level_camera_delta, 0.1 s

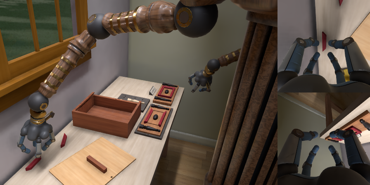R 464 723 1516, -14 82 56, -81 -41 41, 60, tips 0 -40 179, 40 0 179, 0 40 179, -39 0 179. L -463 775 845, -21 98 5, 86 16 48, 50, tips 0 35 179, 35 0 178, 0 -34 179, -34 0 179. Base. Camera 867, 2 46 89, 100 -5 0

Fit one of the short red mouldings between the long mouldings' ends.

R500500500500500500499t500500500i500500500m500500500r499500501 L495526492498500486501i500500500m500500500r500500500 B500500500
